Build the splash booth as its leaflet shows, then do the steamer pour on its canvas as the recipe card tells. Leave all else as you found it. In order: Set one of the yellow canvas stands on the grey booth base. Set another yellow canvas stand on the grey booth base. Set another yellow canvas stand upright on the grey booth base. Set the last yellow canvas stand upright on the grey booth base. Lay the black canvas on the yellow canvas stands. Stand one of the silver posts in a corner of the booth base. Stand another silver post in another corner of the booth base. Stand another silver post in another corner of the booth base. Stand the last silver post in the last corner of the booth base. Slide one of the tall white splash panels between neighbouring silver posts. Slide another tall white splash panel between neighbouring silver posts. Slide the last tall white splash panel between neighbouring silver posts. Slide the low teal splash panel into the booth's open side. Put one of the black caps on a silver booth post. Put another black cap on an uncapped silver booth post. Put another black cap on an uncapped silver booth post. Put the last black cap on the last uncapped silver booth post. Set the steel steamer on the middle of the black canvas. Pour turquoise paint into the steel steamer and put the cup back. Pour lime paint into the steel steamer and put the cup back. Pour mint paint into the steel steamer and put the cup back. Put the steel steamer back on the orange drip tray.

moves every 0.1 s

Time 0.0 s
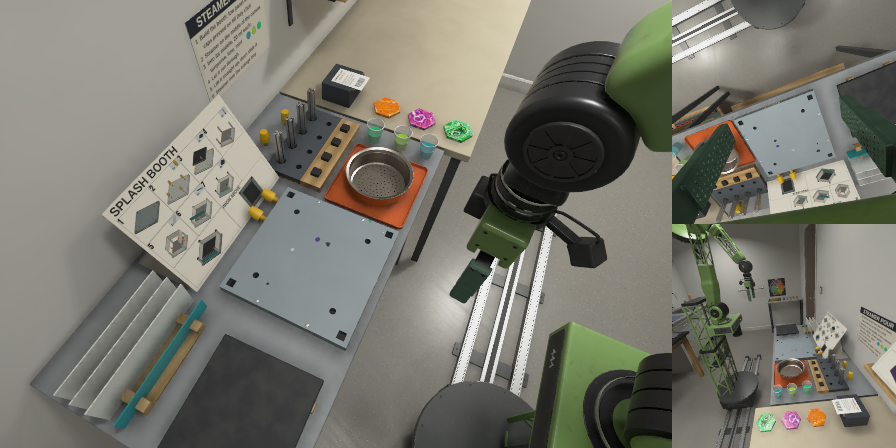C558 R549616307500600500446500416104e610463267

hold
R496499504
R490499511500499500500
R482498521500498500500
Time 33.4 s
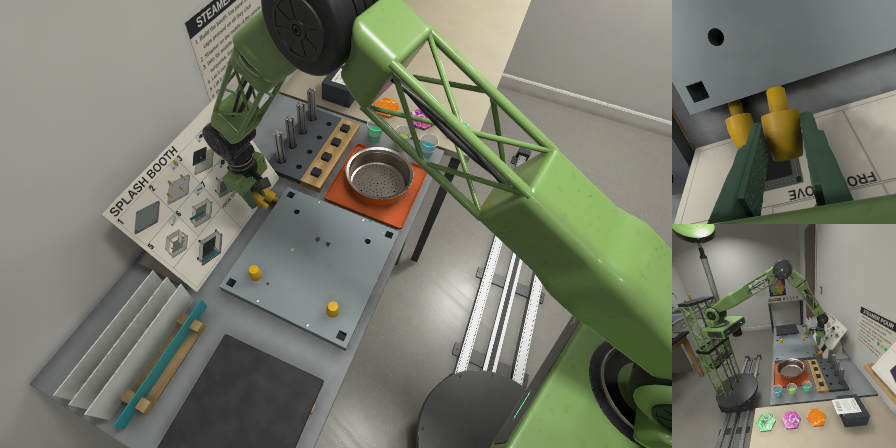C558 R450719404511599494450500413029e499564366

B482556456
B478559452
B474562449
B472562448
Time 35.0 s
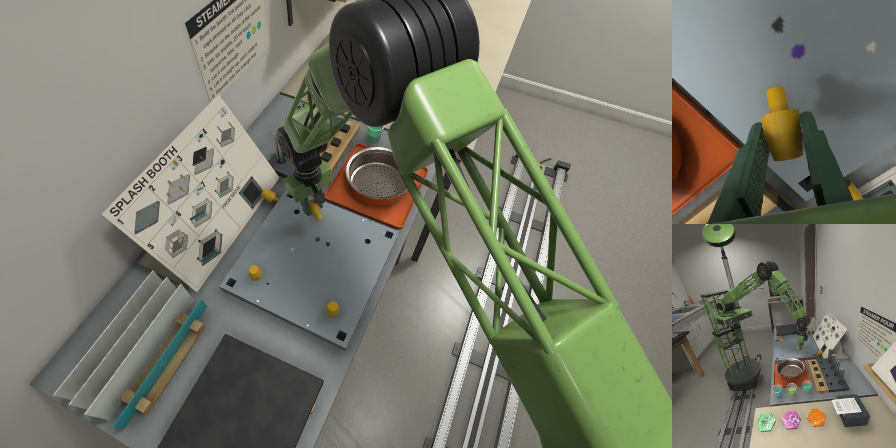C558 R488719397507599490420500439029e518564343

hold
hold
R498501501501497503500
R496501502502493506500
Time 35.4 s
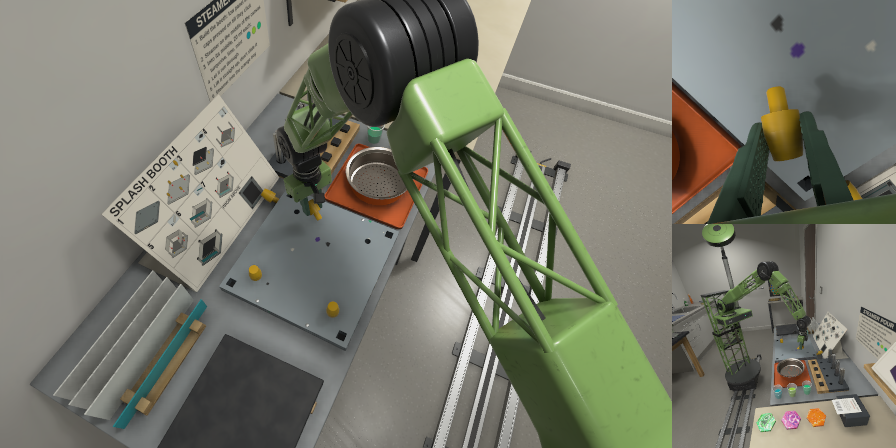C558 R488719397507599490421500439029e518564343

R495501503503489510500
R493501503503487514500
R492501504504487514500
R493500504504487513500
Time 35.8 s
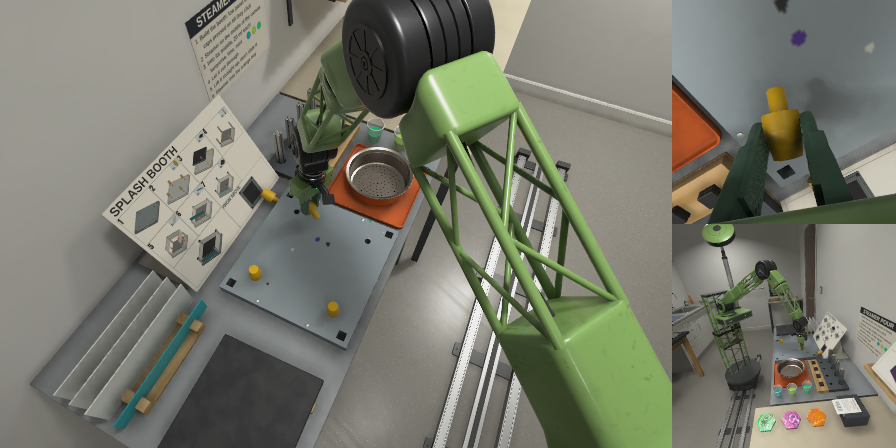C558 R485720398490599496435490425029e522561344

R493501503503488513500
R493501503503488512500
R493501503503488512500
R493500502503488512500
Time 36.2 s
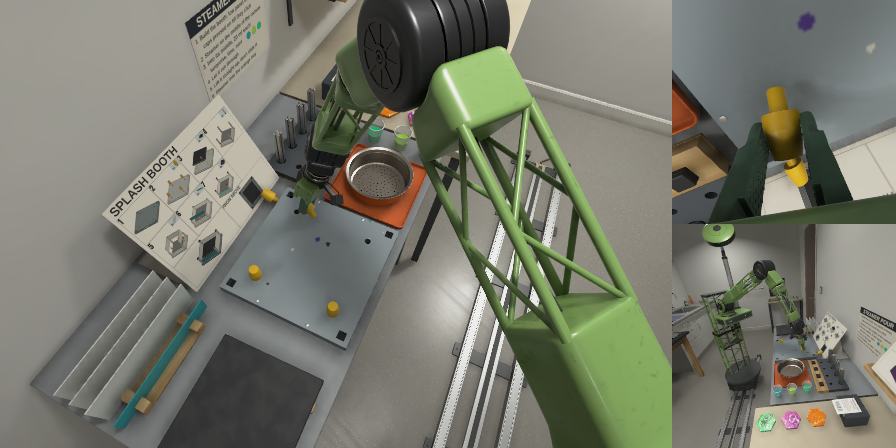C558 R482720399476597497449485415029e526561346

R494500502503488512500
R493499502504488513500
R493499503504487513500
R493499503504486514500
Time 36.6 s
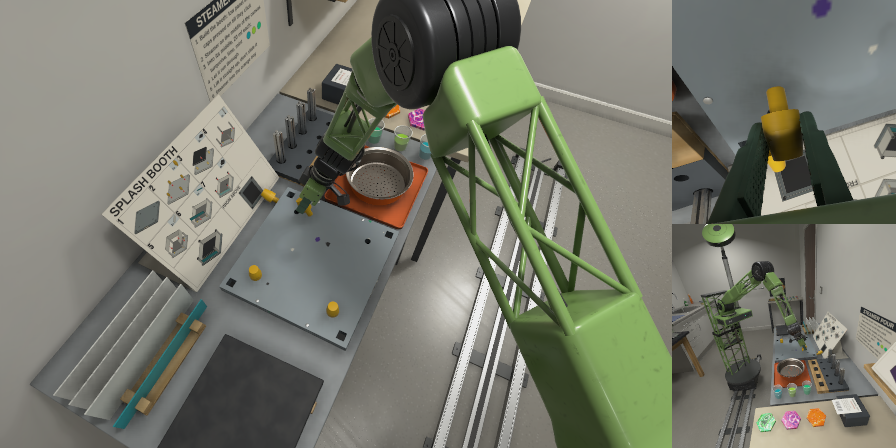C558 R479720400458591496471482406029e531563349

R492500502504484516500
R491499501504482518500
R490498501505480520500
R490498502506479521500
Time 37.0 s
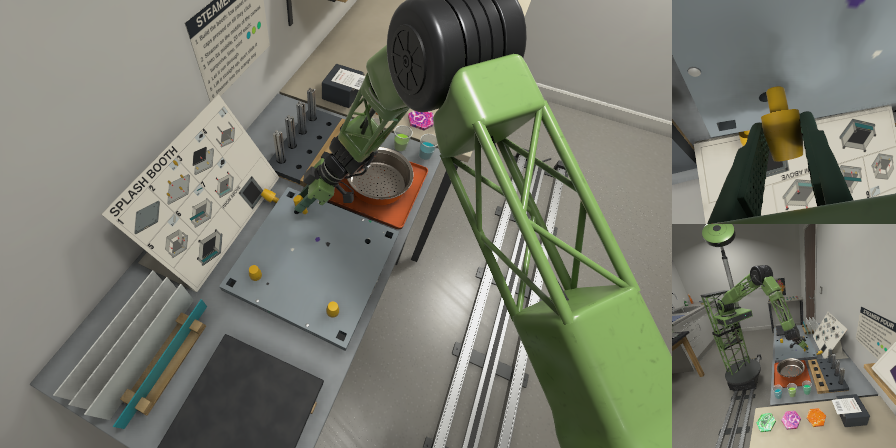C558 R475720401439578489500486401029e536570355

R491499501505480520500
R493498500504482519500
R494498499503485515500
R496499500503490511500
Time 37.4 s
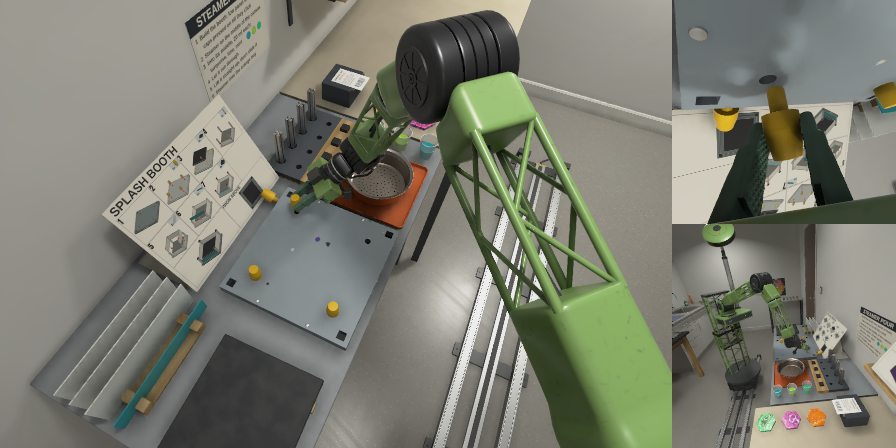C558 R472719402425561475529496404029e540581361

R498500500502494507500
hold
R500499500
hold
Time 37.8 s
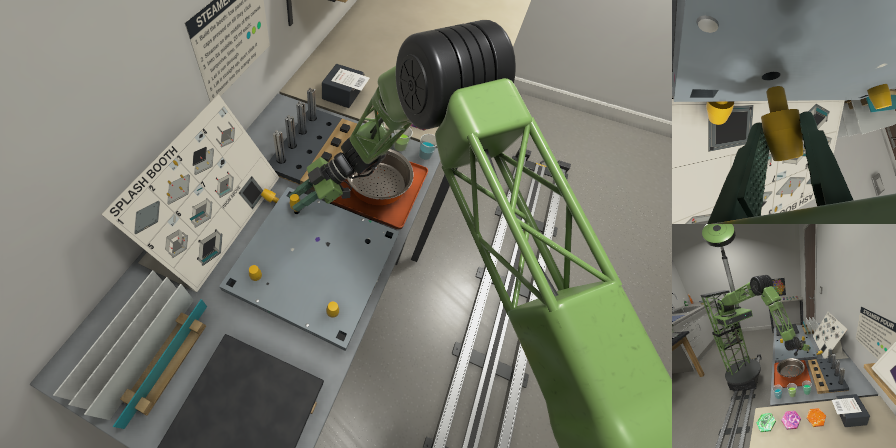C558 R471719401423557472534500406029e541584362

hold
R500506500
R500512501
R500515501
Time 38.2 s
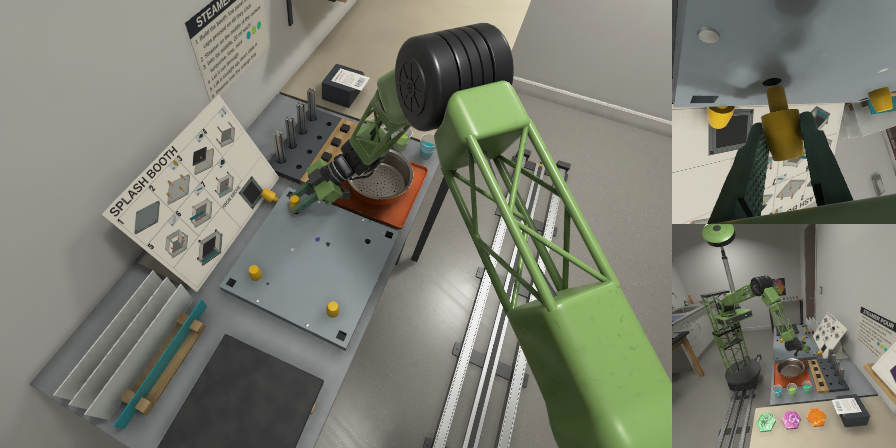C558 R471721402423557472534500406029e541586363

R500514500
R500513500501500500500
R500513500
R500508500
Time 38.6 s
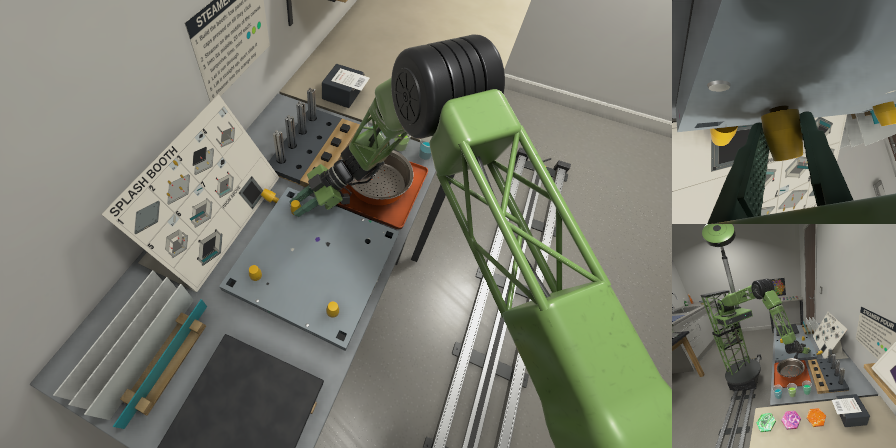C558 R471727402423558473534501406029e540591364

hold
hold
R500501500500500500515
hold
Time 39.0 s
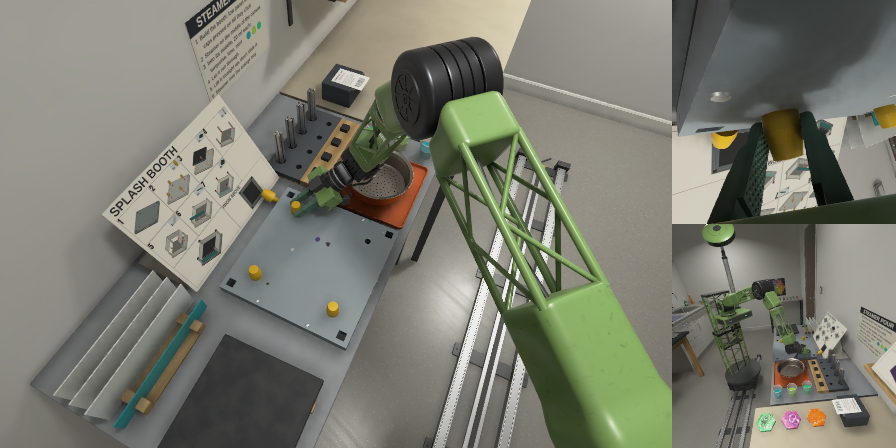C558 R471727402423557473534501406033e540591364

hold
hold
hold
hold
R504492501
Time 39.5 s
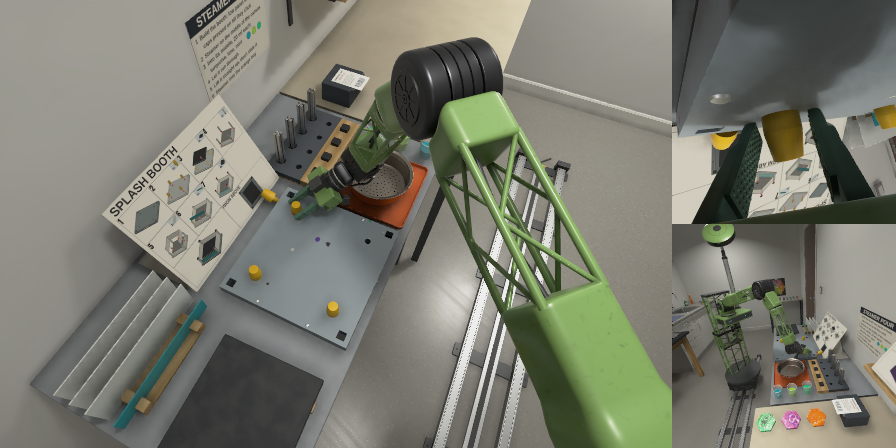C558 R471727402423557473534501406044e540591364

R509483503500501499497
R514478503500504493500
R517479502500508486500
R515485500500511479500
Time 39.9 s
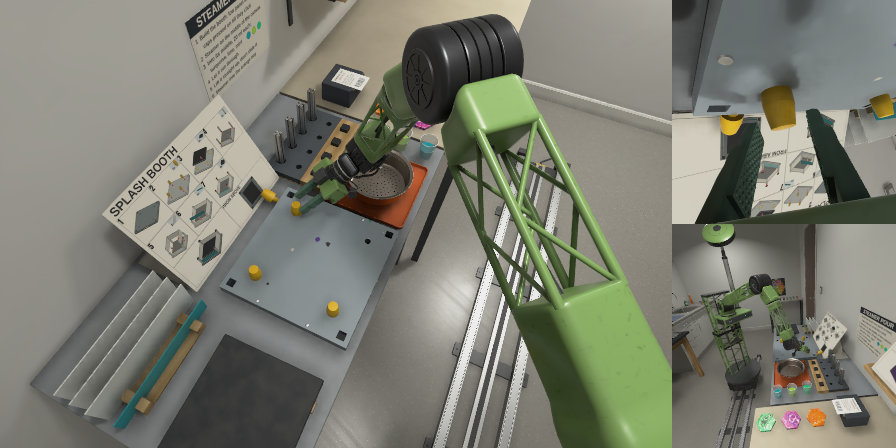C558 R477720403427565477528498404041e543579361

R512492499499513475500
R503499502499513476500
R496501505500511479500
R492503506500510481500
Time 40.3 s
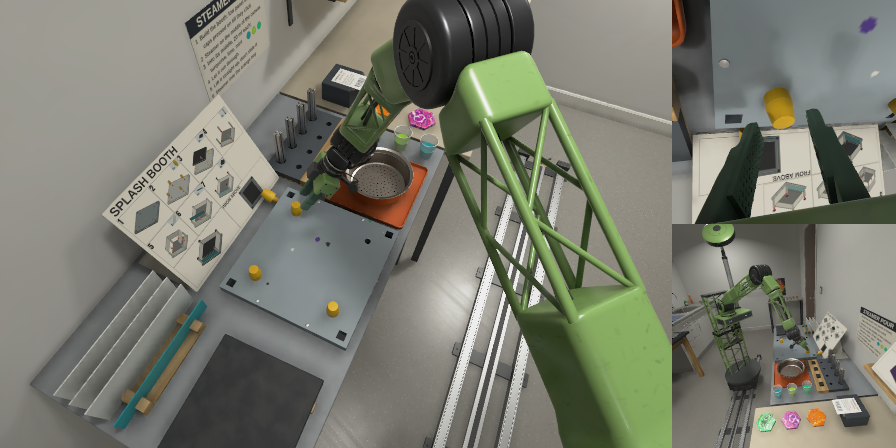C558 R479718404449585487508490401041e536567354

R487502508500509482500
R483501510500508484500
R481502510500508485500
R481503510501508485500
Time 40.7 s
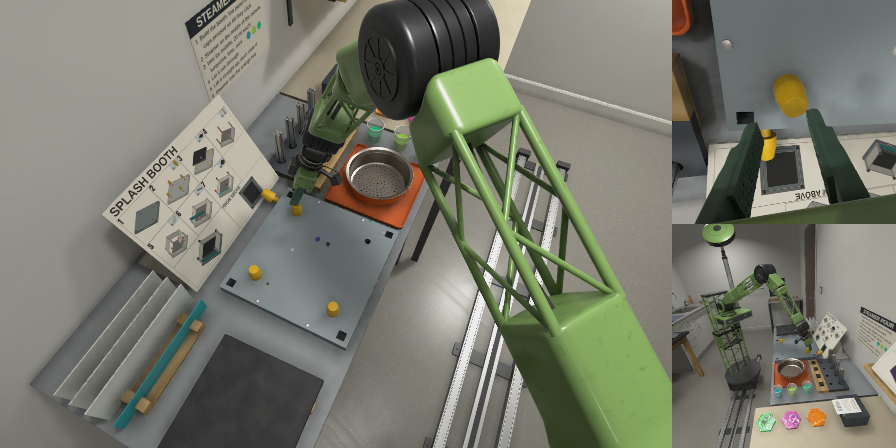C558 R474719407466594491495489401041e525568349

R479502511501508485500
R479501511500509484500
R479501511500509484500
R476501512500509483500
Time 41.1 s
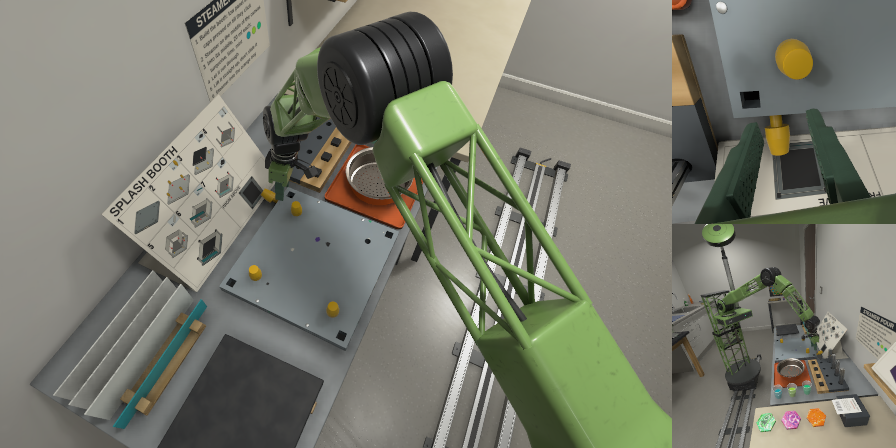C558 R465719411487599494480491402041e513575346

R473501514500510481500
R475501513501510482500
R482500509501508486500
R490500505501505492500
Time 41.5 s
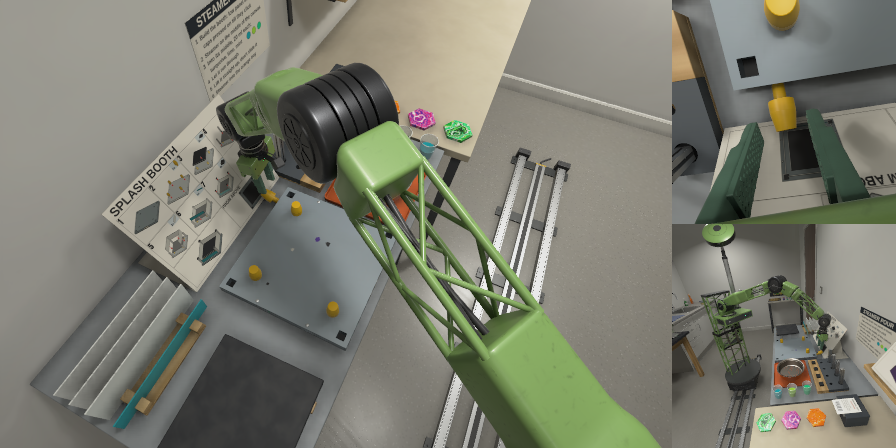C558 R454719417513599494464499407041e501591343

hold
hold
R500499500
hold
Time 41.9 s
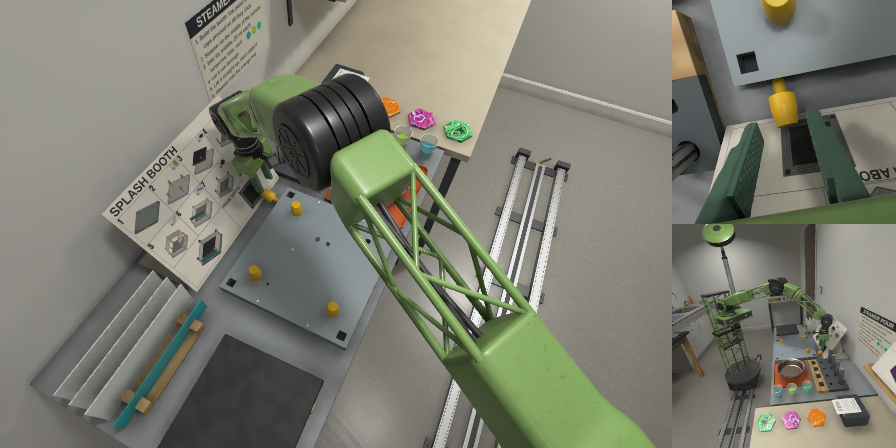C558 R453719418516599494463500407041e500593343

R500504500
R501510500
R502518500500499501500
R503524500500499502500
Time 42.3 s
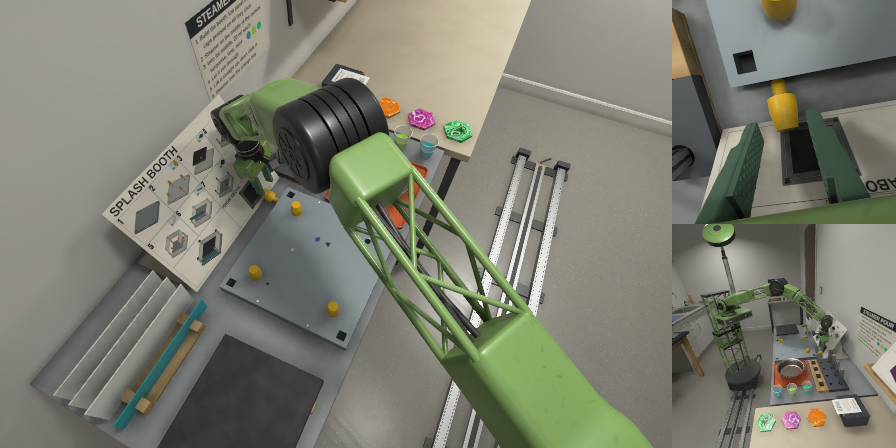C558 R454722418516599494463500407041e500595344

R503525500501500502500
R502522500
R501517499
R500513500500500501500
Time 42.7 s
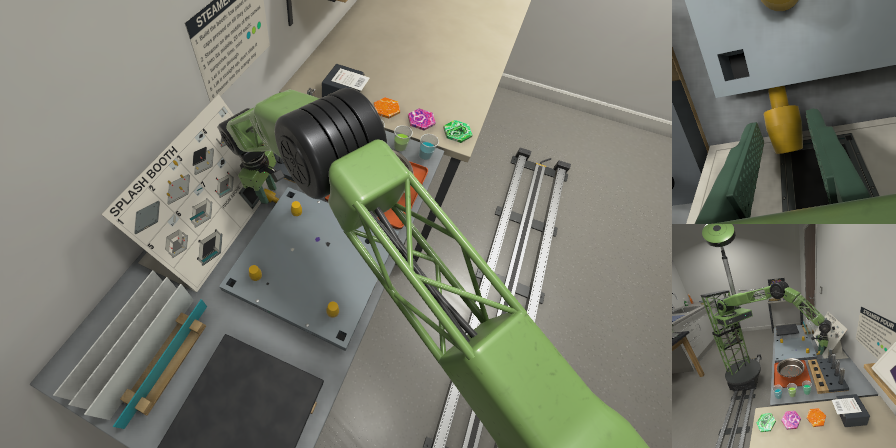C558 R455732418514599495463500407041e500601345

R500510500
hold
hold
R500500500500500500460
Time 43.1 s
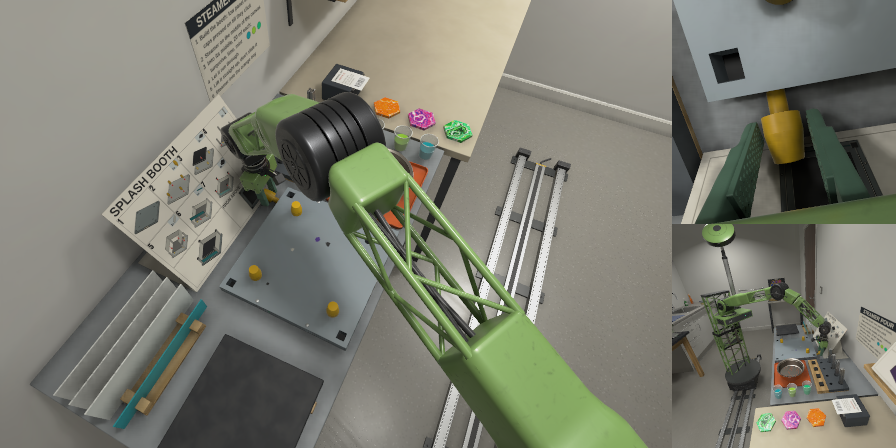C558 R455735418513599495463500407041e500602346

hold
hold
hold
hold
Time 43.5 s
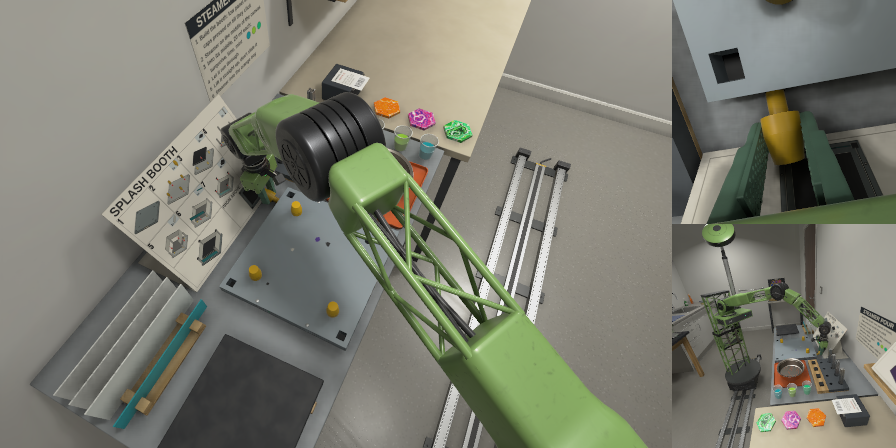C558 R455735418513599495463500407030e500602346

hold
hold
hold
R500490500
R499480500
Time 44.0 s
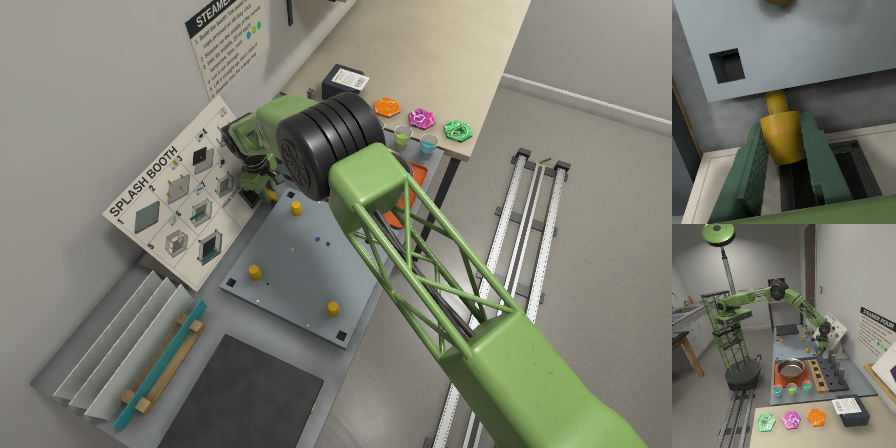C558 R455734418513599495463500407029e500601346

R498470500
R499469502500499501500
R505473506500496505500
R512481509499493511500
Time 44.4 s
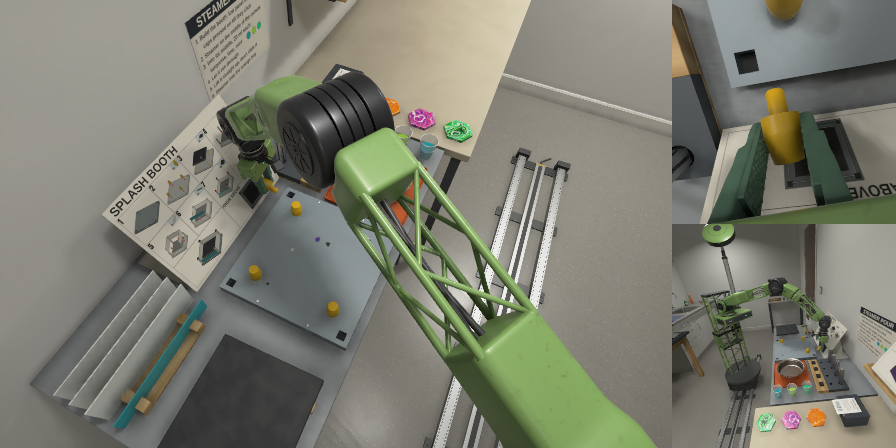C558 R455722419510599495466499406029e502591345

R517489513499490517500
R520493514499488520500
R521494515499488520500
R521495514499488520500
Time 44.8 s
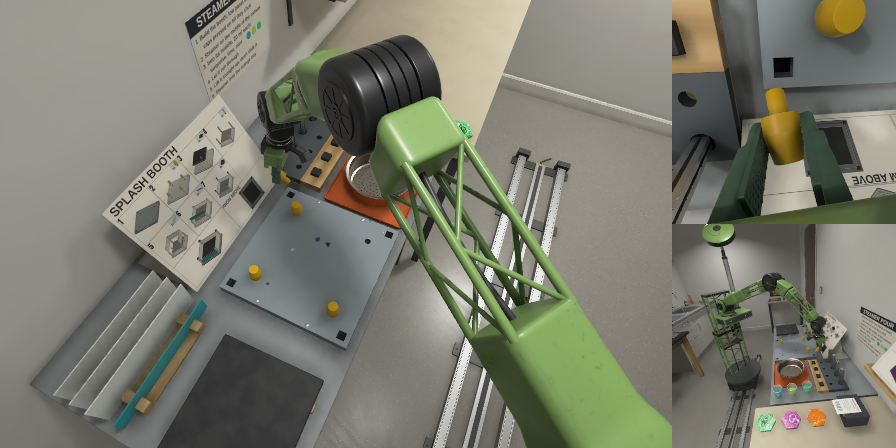C558 R463718424485599494483491402029e516582350

R520495514499488520500
R521494514499488521500
R522493514499487522500
R524492514499486522500
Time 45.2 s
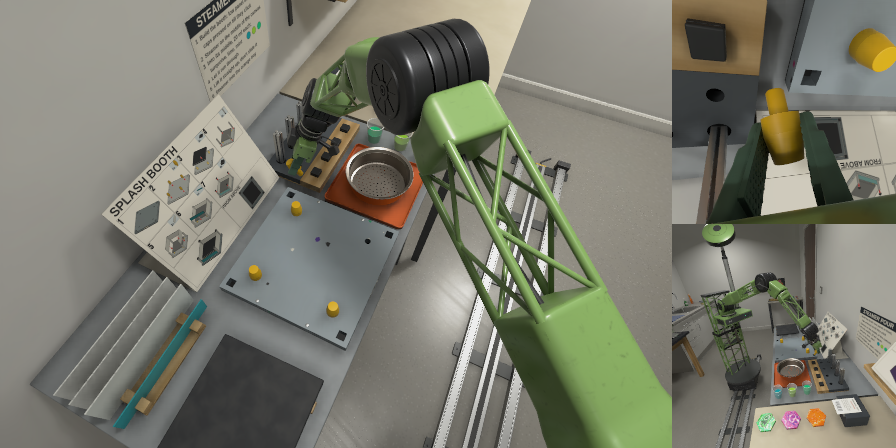C558 R471716429462592489501489401029e532581358

R526491516499485524500
R528491517499484526500
R529490516499485526500
R526491513499486524500
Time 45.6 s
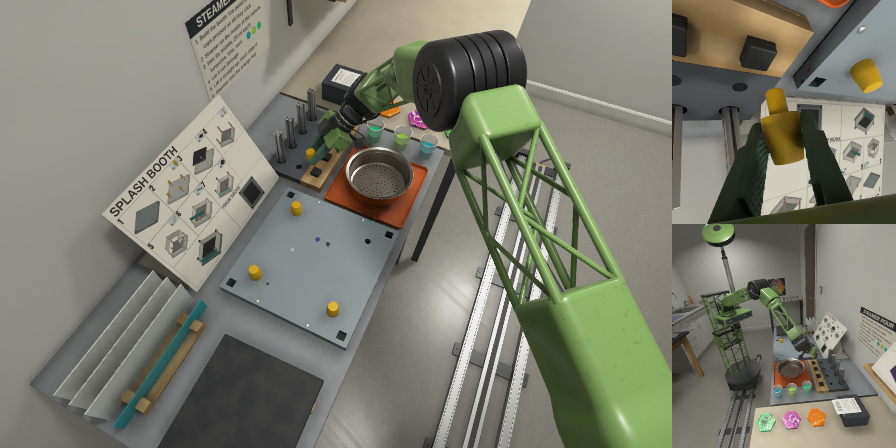C558 R484711436434571475529494405029e550591368

R520492509499489518500
R513496506499493512500
R506498503499497506500
hold
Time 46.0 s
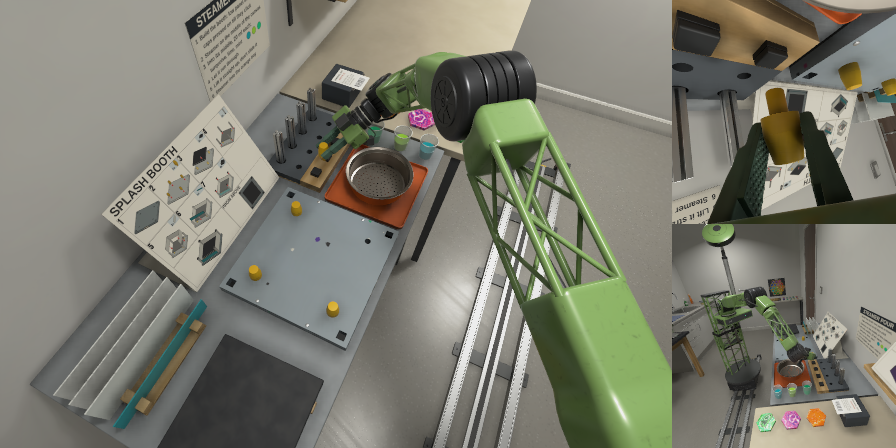C558 R490709439425558467540500408029e558601372

hold
hold
hold
hold
B499502499
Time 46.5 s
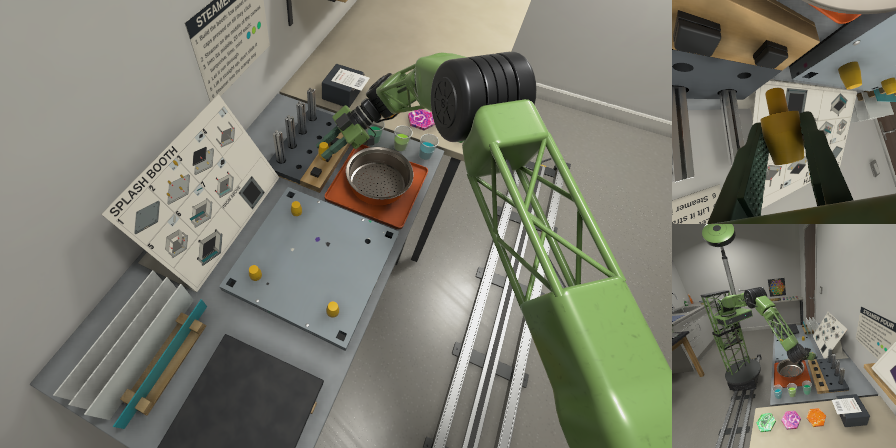C558 R490709439425557467540500408029e558601372

B494507496
B487515491
B479523486
B472530482
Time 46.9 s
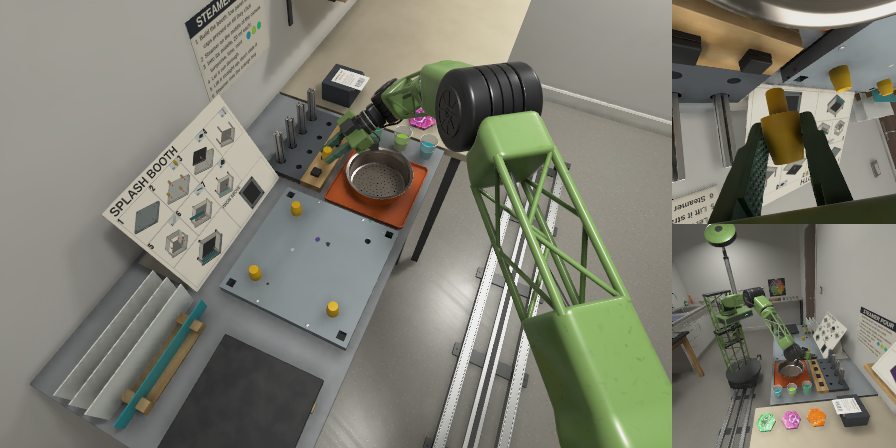C558 R492709435424557469538500408029e559601366

B467537478
B461541475
B456544473
B453546471
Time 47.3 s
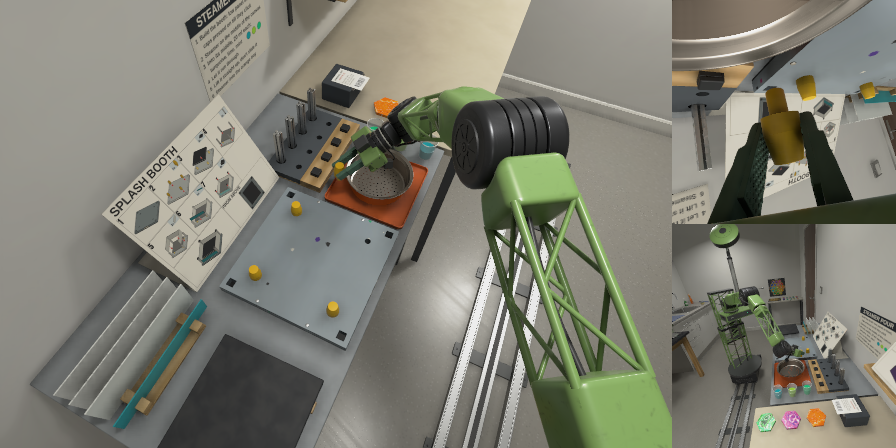C558 R502709419422557475530500405029e562601348

R499500500 B450546469
B449546469
B450544470
B451540472
